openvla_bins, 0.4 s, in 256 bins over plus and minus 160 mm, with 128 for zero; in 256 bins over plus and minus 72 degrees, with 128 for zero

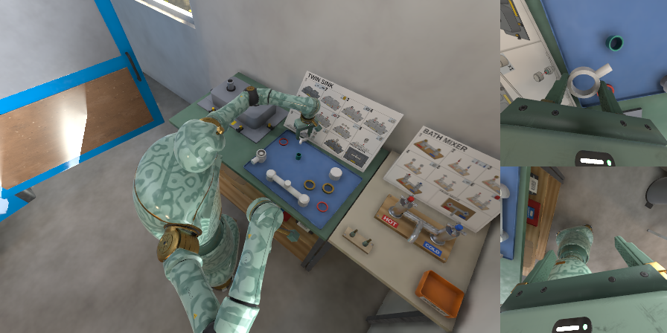R 42 241 773, 2 56 83, -10 83 -56, 110. L 284 -165 1281, 3 56 83, -95 27 -15, 55. Base. Camera 1067, -3 -56 -83

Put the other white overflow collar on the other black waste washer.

128 128 128 128 128 128 255 68 68 138 127 99 85 109 128 128 128
